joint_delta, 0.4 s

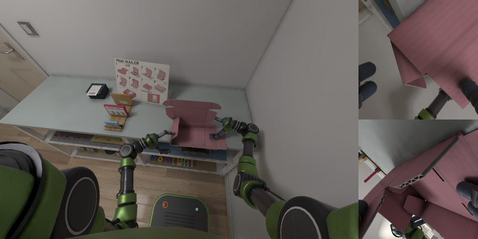R joints 16 18 66 96 -87 116, 578 -132 857, -5 88 -47, -58 -41 -71, 106, tips 0 -66 145, 12 50 148, -12 63 147. L joints 18 -19 110 93 -67 119, 440 104 871, 29 -81 -51, 67 -21 71, 94, tips 0 57 145, 12 -54 147, -12 -54 146. Torso joints 590. Base. Head 7 54. Camera 104 9 1586, 58 7 -81, 12 -99 0

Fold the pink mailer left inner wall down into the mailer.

R498502488504495484506t500501500i500512499m500500500 L482487487530545526499t500499500i500500500m500500500 B500500500 E499500
